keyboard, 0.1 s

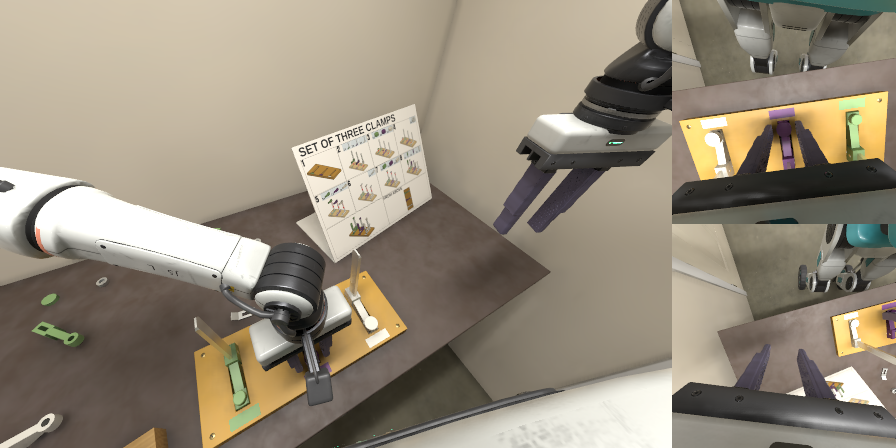R 301 271 264, 0 100 0, -100 0 -8, 50. L -45 467 121, 0 100 -1, -88 0 -47, 42. Base. Camera 1339, 0 72 70, 100 0 0

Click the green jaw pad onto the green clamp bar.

L> r11
